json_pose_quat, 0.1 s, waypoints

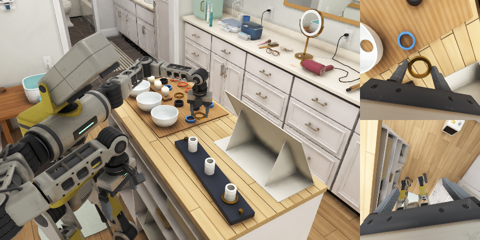R 359 -161 211, 0 0 -100, 0 -100 0, 110. L 312 537 90, -2 11 -99, 98 22 1, 59. Base. Camera 772 -632 881, -36 75 -55, 90 44 0
{"right": {"position": [0.359, -0.161, 0.211], "rotation": [0.000, 1.000, 0.000, 0.000], "gripper": 0.110}, "left": {"position": [0.312, 0.537, 0.090], "rotation": [0.042, -0.625, -0.778, -0.037], "gripper": 0.059}, "base": [0.000, 0.000, 0.000]}

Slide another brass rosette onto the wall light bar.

{"right": {"position": [0.360, -0.160, 0.211]}, "left": {"position": [0.326, 0.460, 0.106], "rotation": [0.043, -0.628, -0.776, -0.032], "gripper": 0.048}}
